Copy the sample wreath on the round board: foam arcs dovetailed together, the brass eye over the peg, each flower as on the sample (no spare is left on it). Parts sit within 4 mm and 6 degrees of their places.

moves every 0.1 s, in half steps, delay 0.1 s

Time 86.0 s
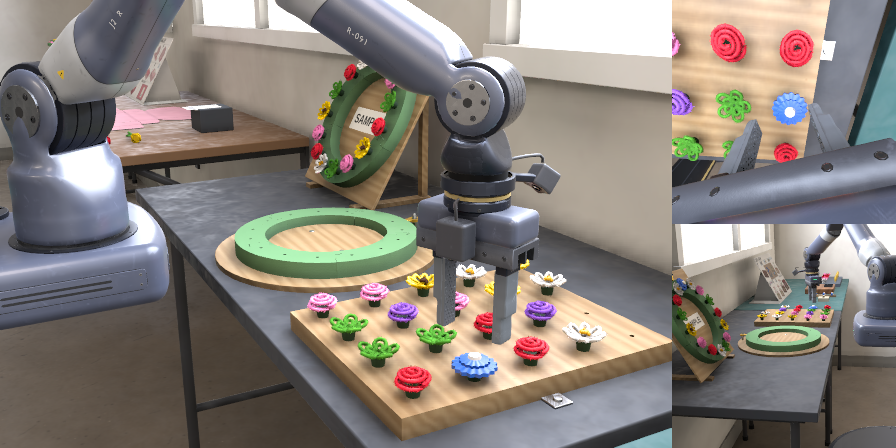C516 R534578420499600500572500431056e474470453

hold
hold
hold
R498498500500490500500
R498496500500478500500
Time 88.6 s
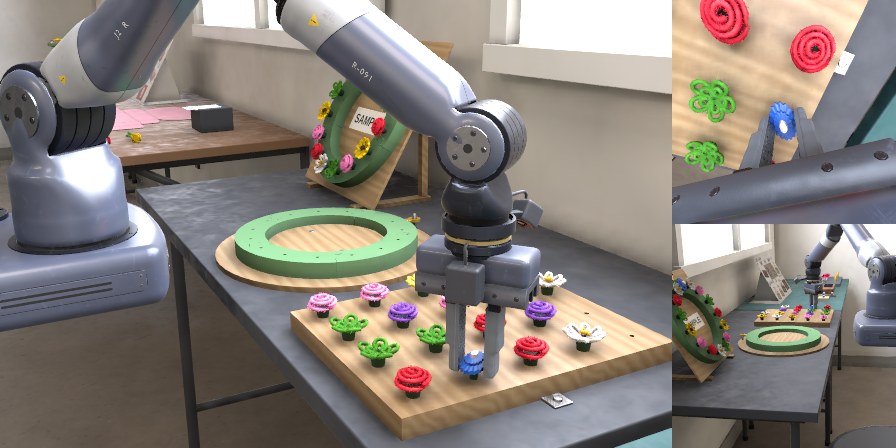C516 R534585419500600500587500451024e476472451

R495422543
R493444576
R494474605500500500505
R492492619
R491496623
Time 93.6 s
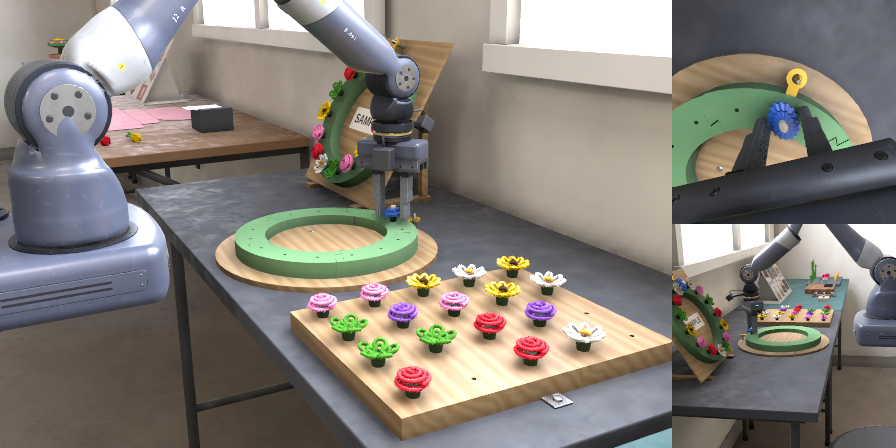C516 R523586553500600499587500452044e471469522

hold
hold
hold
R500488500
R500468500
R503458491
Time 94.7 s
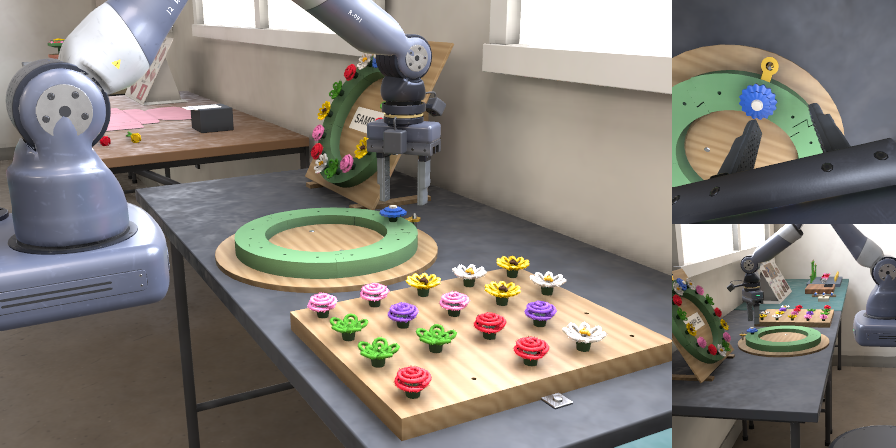C516 R529578544500600499588500453056e471465515

R555500395500494500500
R555498395500494500500
R555498395500494498500
R555498397500494498500
R555500395498494500500
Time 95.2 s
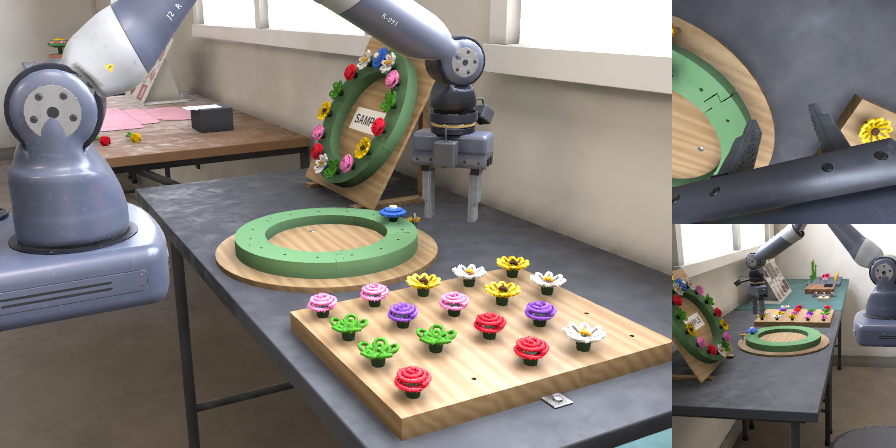C516 R546577514500600500591500459056e481469499

R557498397498494500500
R555498397500494498500
R553498398500494498500
R547500409
R543502422500496500500
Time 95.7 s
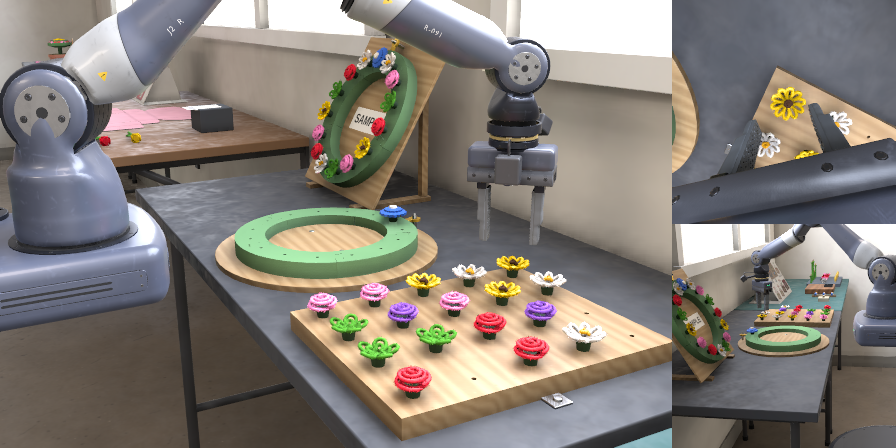C516 R560577489500600500593500464056e487476487

R532506440
R520512462500498498500
R507512483
R501506494
hold
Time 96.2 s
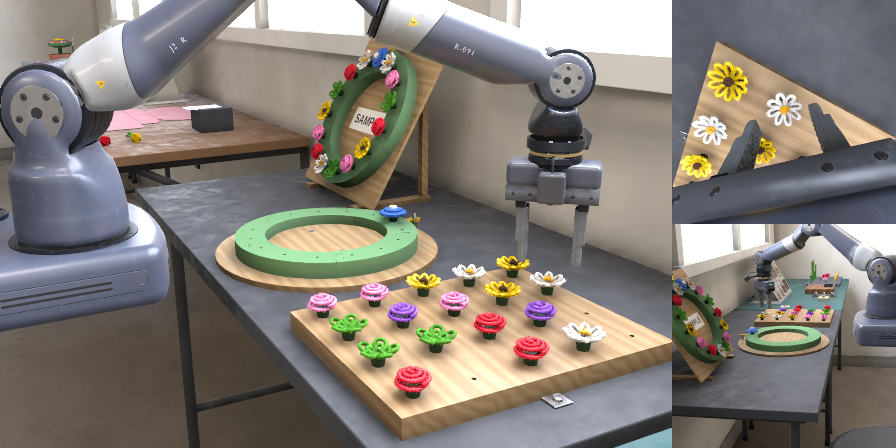C516 R567580475500600500594500466056e492484480

hold
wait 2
R498498502
hold
R496498503
hold
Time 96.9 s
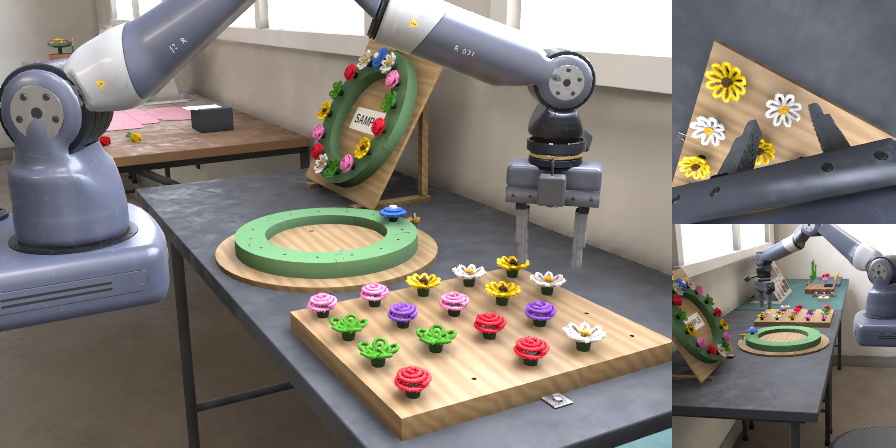C516 R567580475500600500594500466056e492484480

hold
hold
R500516500
R502532502498500500500
R500538502
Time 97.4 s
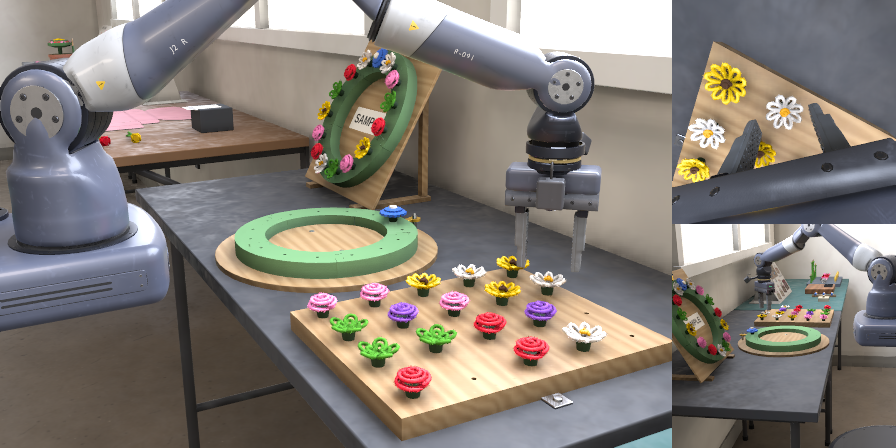C516 R567583475500600500594500466056e492485481

R498530500500500500463
R498518498
R500506498
hold
R498500500
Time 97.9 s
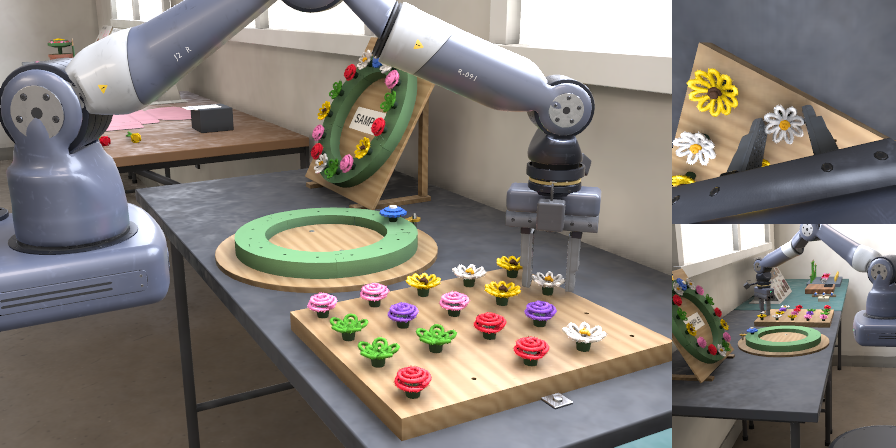C516 R568588475499600500594500466040e494489481

hold
R498494500
R498474500
R496450503
R487430517
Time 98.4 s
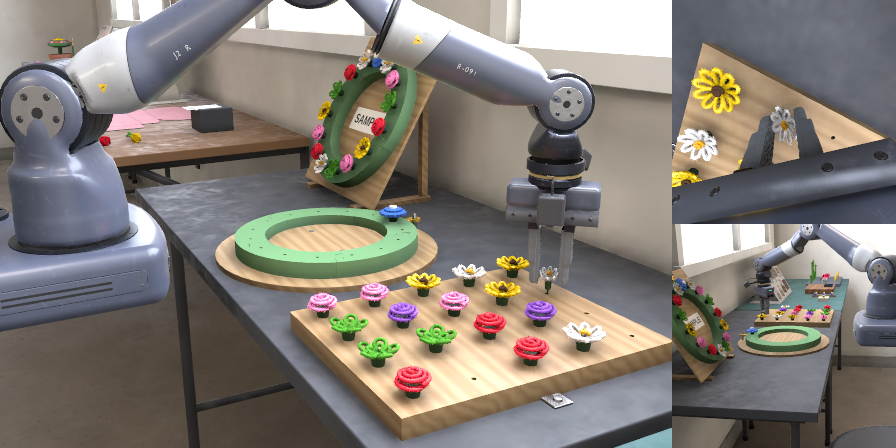C516 R568583475500600499594500466024e493486481

R476422537
R457442566
R442474589500500500494
R434492603
R433496605
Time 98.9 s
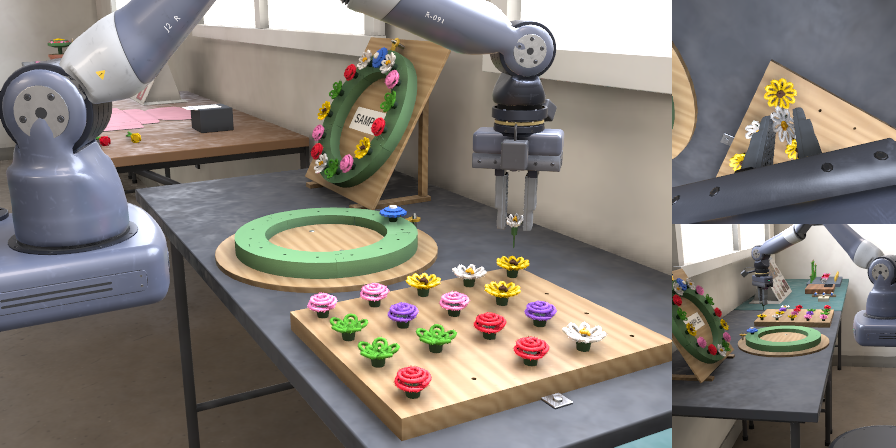C516 R556572494500600499594500466023e483470491

R433498605
R433498605
R433500605
R433500605
R436498600
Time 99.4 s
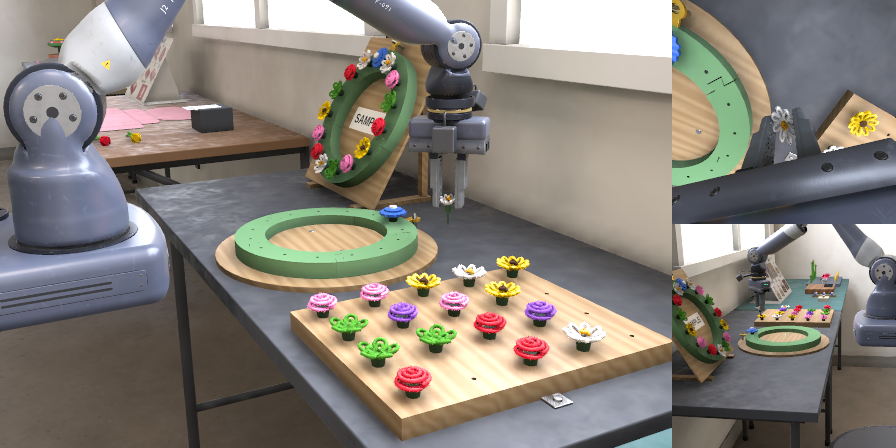C516 R539572520500600499594499466022e475464502

R439502596
R450514577500500502506
R465528555
R480536528502500500500
R493536509
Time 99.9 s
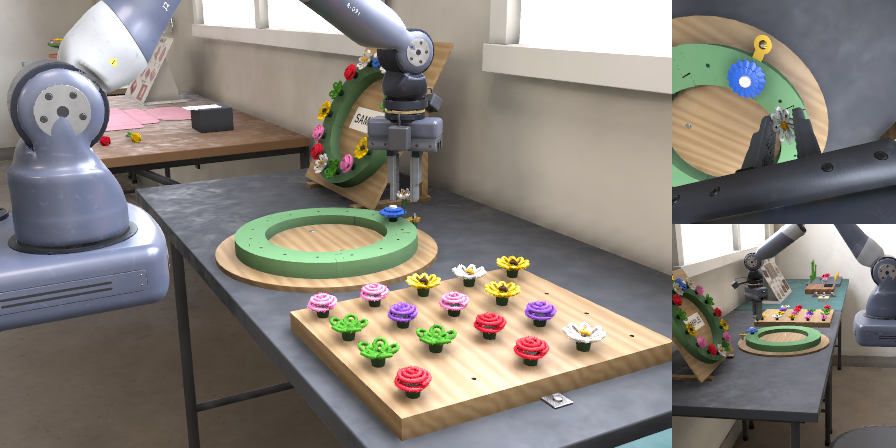C516 R526576541499600499594500466022e469462513

R498532498
R500528498
R500524498
R499524496
R497514496
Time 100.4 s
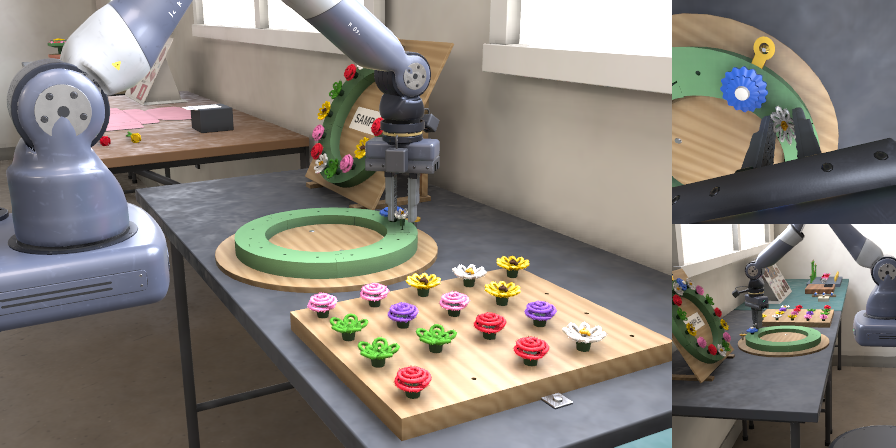C516 R526585541500600499594500466022e472466516

hold
hold
R500500498500500500534
hold
hold
hold
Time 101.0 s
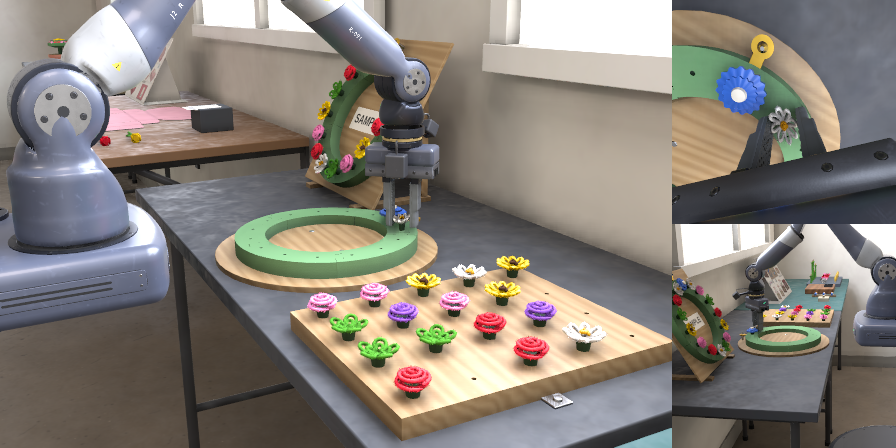C516 R526586541500600499594500466033e473467516

hold
hold
hold
hold
R498486500
R498466500
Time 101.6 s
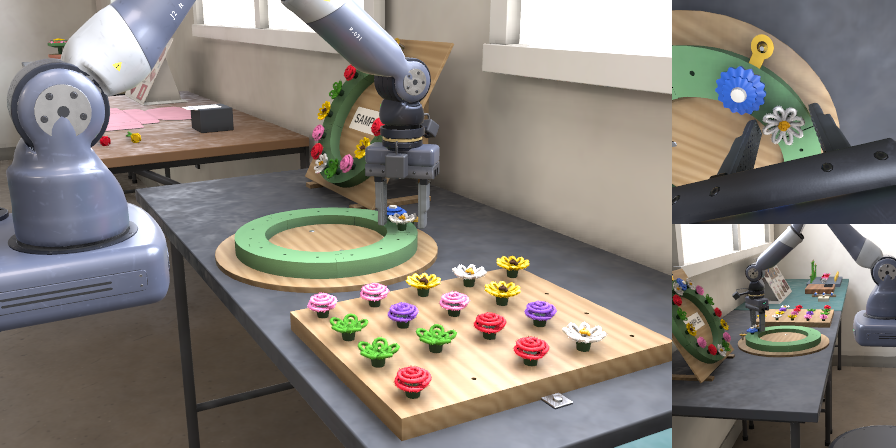C516 R526586541500600499594500466056e473467516

R500456488
R501462469500502500500
R506476440500506500500
R509490409500508500500
R509496389500510500500
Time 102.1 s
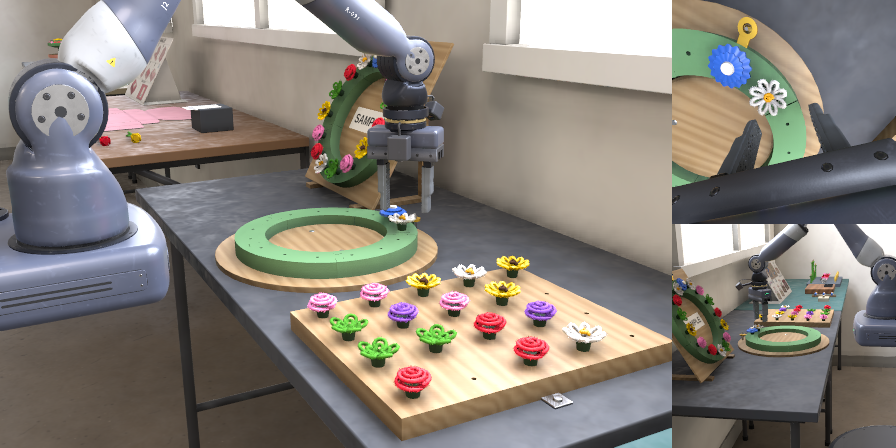C516 R528578529500600499593500462056e470461508

R510498381500512500500
R512498378500512500500
R512498378500512500500
R511498376498512500500
R510500379498510500500
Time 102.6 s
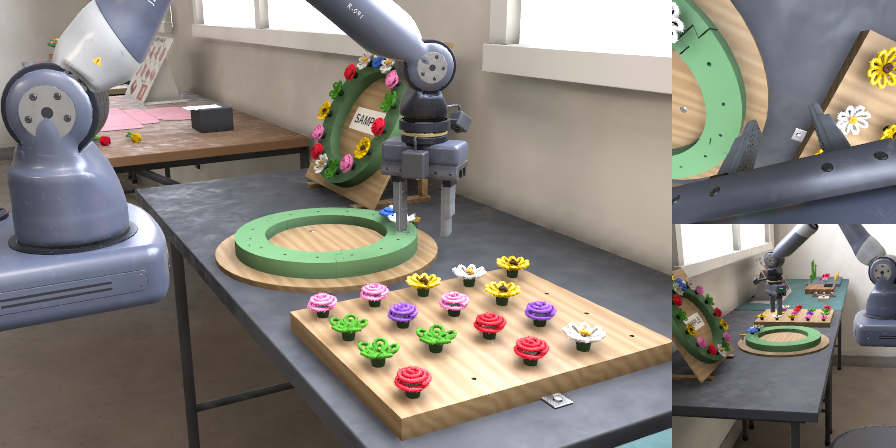C516 R531577500500600500588500453056e472459495

R510500381500510500500
R512498380500512500500
R509498389498510498500
R508502403498508498500
R506508430498506500500
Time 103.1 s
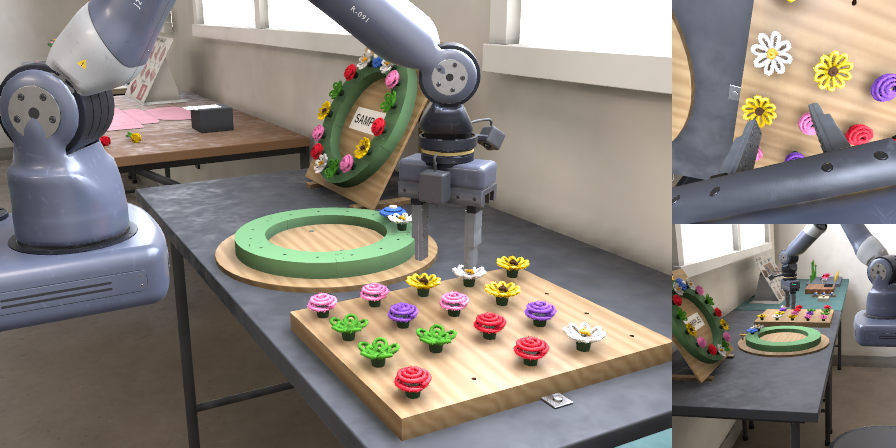C516 R534578469500600500584500445056e473461479

R503514457498506500500
R503512479
R501506492
hold
hold
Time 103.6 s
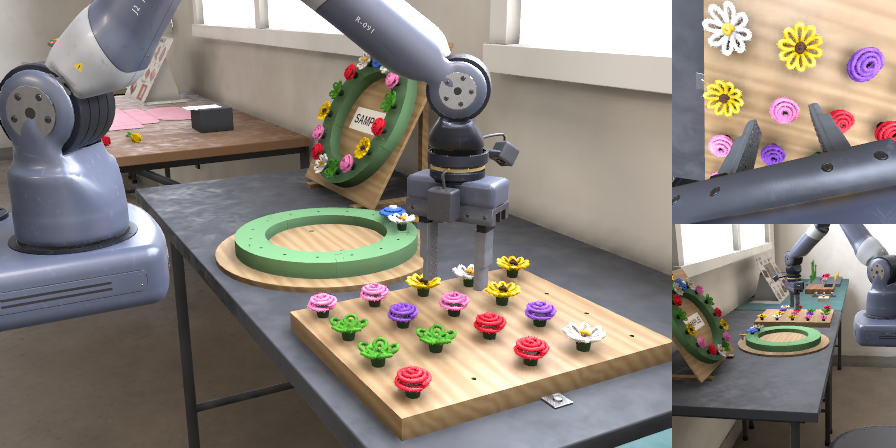C516 R535580460500600499582500442056e475463473

hold
R498516500
R498534500
R498538500
R498530500502500500463
R498518500
hold
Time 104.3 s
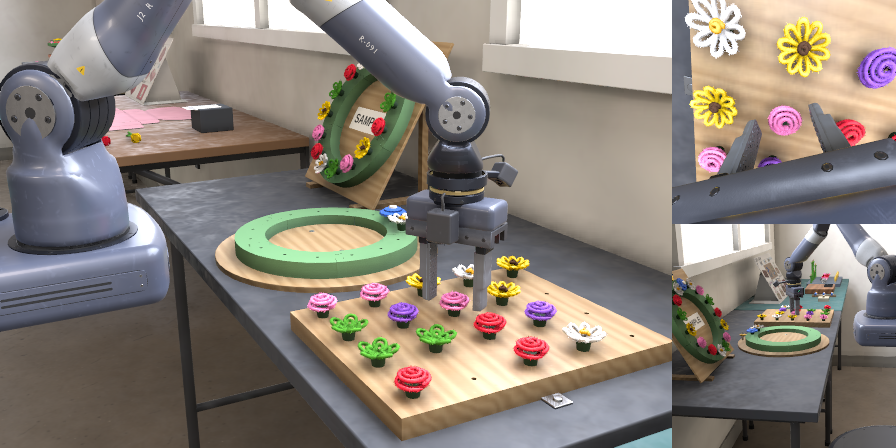C516 R535588460500600500582500443052e479468472

R498500500
R498500500
hold
R498496500
R498474500
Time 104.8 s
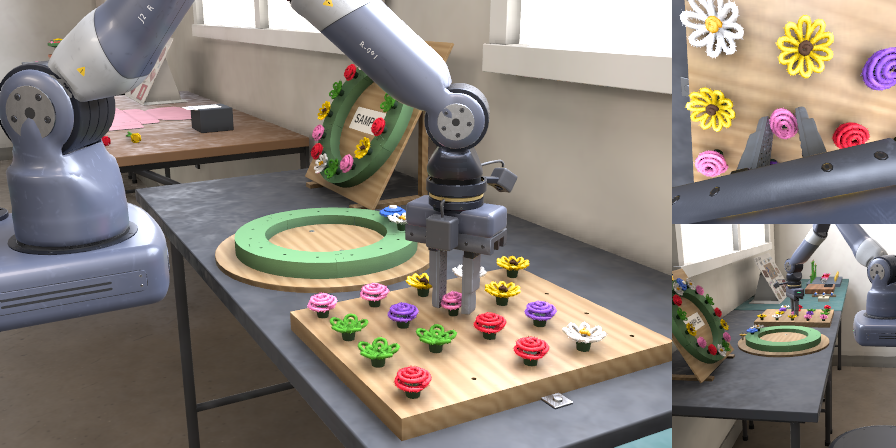C516 R535588460500600500582500443025e479468472

R498448502
R495428521
R492424548
R486444584500500500496
R480476611
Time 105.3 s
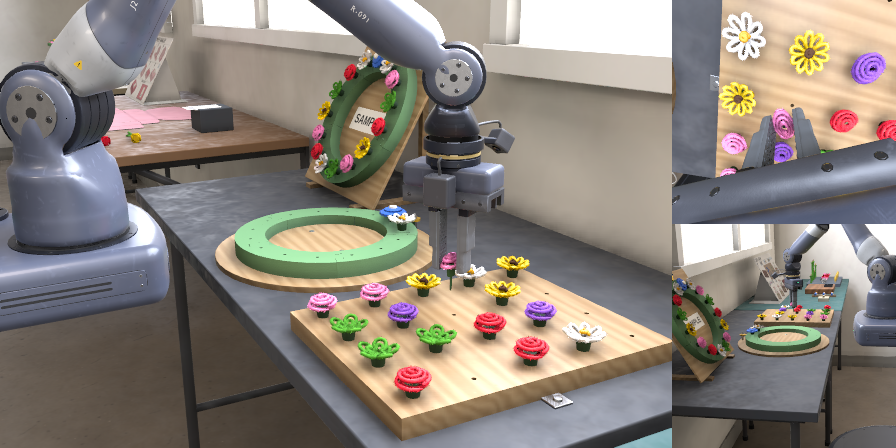C516 R534575465500600500582500442022e472460476

R479494625
R478498630
R477500628
R479500625
R480500623
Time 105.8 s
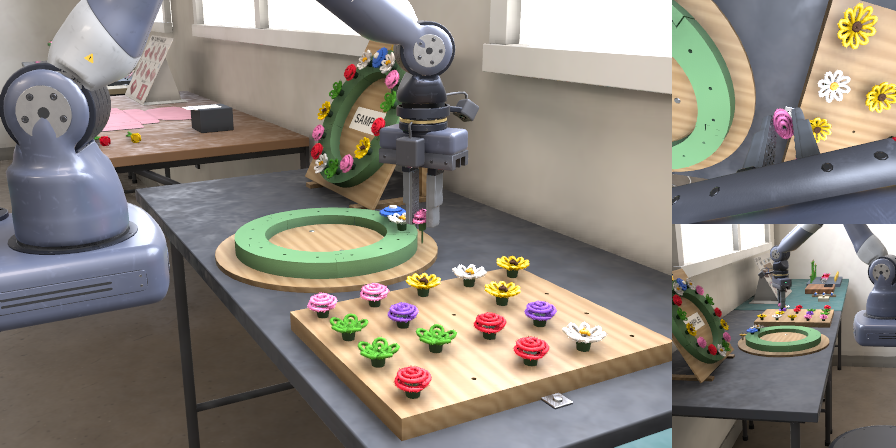C516 R528572498500600499582500442020e467455492

R480502621
R483512600
R487524575
R493534542
R496540515
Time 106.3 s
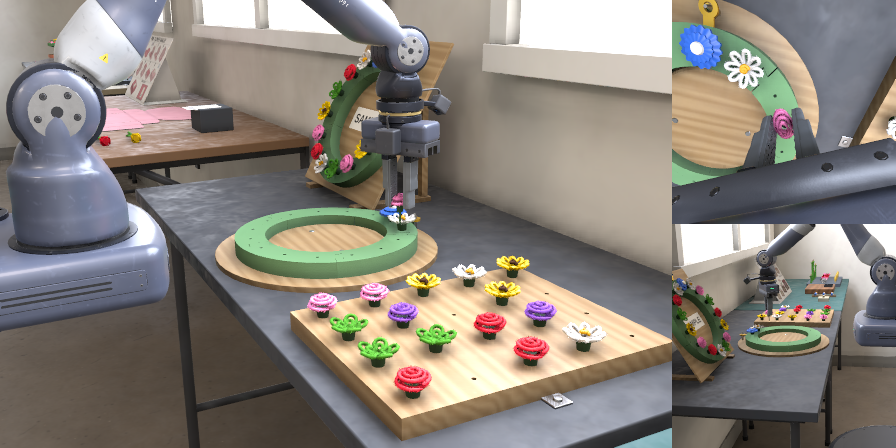C516 R524575526500600499582500442020e467457506

R498536500
R498530498500498500500
R500526498
R502526498
R502516498
